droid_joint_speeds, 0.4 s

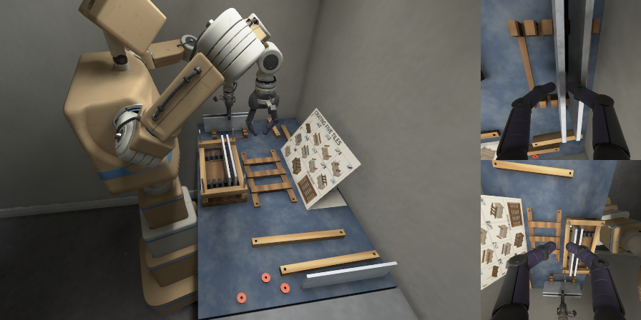R joints 140 19 -121 98 -72 44 -4, 382 -203 392, 0 0 -100, -97 22 0, 15, tips 0 -16 146, 0 16 147. L joints 94 28 -124 67 -64 10 27, 475 359 110, 2 10 -99, 25 96 11, 17, tips 0 17 146, 0 -16 147. Torso joints 584. Base. Camera 74 -737 821, 30 67 -68, 92 -39 2

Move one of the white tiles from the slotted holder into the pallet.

[0.00, 0.00, 0.00, 0.00, 0.00, 0.00, 0.00, 0.88, 0.000, 0.000, 0.000, 0.000, 0.000, 0.000, -0.02, -0.01, 0.00, -0.02, 0.01, 0.00, -0.01, 0.86, 0.000, 0.000, 0.000, 0.000, 0.000, 0.000, 0.000, 0.000, 0.000, 0.000]
